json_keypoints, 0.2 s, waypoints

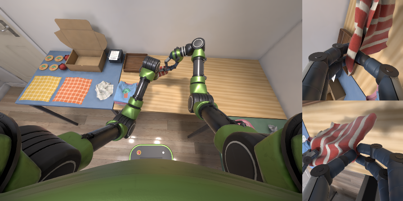R 684 -118 203, 0 42 -91, -9 -90 -42, 0, tips 0 -1 145, 12 16 143, -12 10 148. L 671 -15 201, 82 0 -58, -57 -18 -80, 0, tips 0 7 145, 12 -5 147, -12 -5 147. Base. Head 0 63. Camera 97 -1 829, 45 0 -89, 0 -100 0
{"right": {"points": [684.1, -168.4, 312.2, 685.0, -108.6, 207.6, 683.3, -126.7, 199.2], "thumb": [0.0, -1.5, 144.9], "index": [11.5, 15.6, 143.1], "middle": [-11.5, 10.5, 148.3]}, "left": {"points": [573.3, -14.8, 270.1, 665.5, -16.5, 192.6, 676.9, -13.0, 208.7], "thumb": [0.0, 6.6, 145.3], "index": [11.5, -5.2, 146.8], "middle": [-11.5, -5.5, 146.7]}, "base": [0.0, 0.0, 0.000], "head": [0.001, 1.099]}

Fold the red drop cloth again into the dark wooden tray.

{"right": {"points": [684.6, -169.1, 310.7, 685.1, -110.6, 205.5, 683.2, -128.8, 197.3], "thumb": [0.0, 26.1, 124.7], "index": [11.5, 5.8, 138.8], "middle": [-11.5, -20.3, 132.9]}, "left": {"points": [573.1, -15.0, 270.2, 665.8, -17.1, 193.3, 677.0, -13.4, 209.4], "thumb": [0.0, -23.2, 126.0], "index": [11.5, 18.2, 133.5], "middle": [-11.5, 18.1, 133.5]}, "base": [40.9, 43.7, 0.002], "head": [0.008, 1.099]}
